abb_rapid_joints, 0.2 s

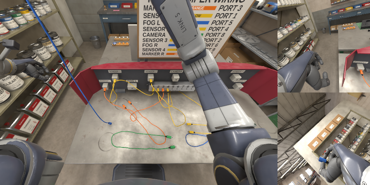R joints -3 97 -41 82 -85 27 -99, 329 202 1549, -60 76 24, 79 53 32, 3, tips 18 34 106, 19 58 107, 6 45 62, -10 43 55, -22 42 50. L joints 84 73 -53 97 -109 85 -142, 473 447 1104, 19 -33 -93, -87 -50 0, 15, tips 18 -26 106, 17 -69 107, 6 -44 74, -10 -41 66, -22 -40 59. Torso joints 583. Base. Head 0 52. Camera 108 2 1437, 61 0 -79, 0 -100 0
T_ROB_R: MoveAbsJ [-2.7,97.2,-41.1,82.3,-85.3,27.0,-98.8], vmax, fine, tool0;
T_ROB_R: g_MoveTo 2.6;
T_ROB_R: Set_thumb [18.3,33.6,106.3];
T_ROB_R: Set_index [19.1,57.5,107.5];
T_ROB_R: Set_middle [6.4,44.7,62.4];
T_ROB_R: Set_ring [-10.3,43.4,55.1];
T_ROB_R: Set_little [-22.1,41.9,50.4];
T_ROB_L: MoveAbsJ [84.4,73.1,-52.9,97.2,-109.3,85.2,-141.9], vmax, fine, tool0;
T_ROB_L: g_MoveTo 15.2;
T_ROB_L: Set_thumb [17.6,-25.9,106.0];
T_ROB_L: Set_index [17.3,-68.6,107.5];
T_ROB_L: Set_middle [6.3,-43.5,74.3];
T_ROB_L: Set_ring [-9.9,-40.6,66.1];
T_ROB_L: Set_little [-21.6,-39.5,59.3];
Set_torso [582.5];
Set_base [0.0,0.0,0.0];
Set_head [-0.1,52.0];

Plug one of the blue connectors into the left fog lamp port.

T_ROB_R: MoveAbsJ [-2.6,97.1,-41.1,82.5,-85.4,26.9,-98.7], vmax, fine, tool0;
T_ROB_R: g_MoveTo 0.1;
T_ROB_R: Set_thumb [18.8,41.3,102.5];
T_ROB_R: Set_index [20.5,48.2,102.2];
T_ROB_R: Set_middle [6.4,44.7,62.5];
T_ROB_R: Set_ring [-10.4,43.7,54.7];
T_ROB_R: Set_little [-21.5,41.3,51.1];
T_ROB_L: Set_thumb [17.6,-25.8,106.0];
T_ROB_L: Set_index [17.2,-69.3,107.6];
T_ROB_L: Set_middle [6.3,-43.5,74.4];
T_ROB_L: Set_ring [-10.0,-40.7,65.5];
T_ROB_L: Set_little [-21.2,-39.6,59.1];
Set_base [0.1,0.0,0.0];
Set_head [-0.3,52.0];
